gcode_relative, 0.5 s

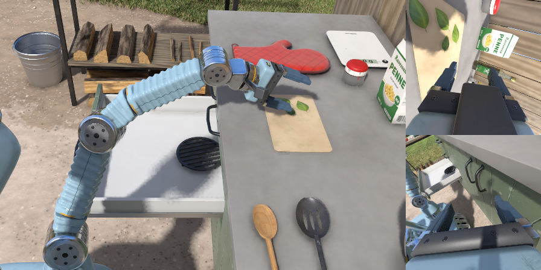R 384 -301 370, 34 81 -47, 90 -42 -7, 94. L 644 365 524, 93 7 -37, 37 5 93, 75. Camera 347 -483 1138, 7 74 -66, 100 -4 6

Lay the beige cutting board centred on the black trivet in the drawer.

T1 G91 G1 X-0.1 Y-0.1 Z0.0
T2 G91 G1 X20.4 Y2.0 Z-34.2 A-0.2 B11.6 C11.4 S66.0
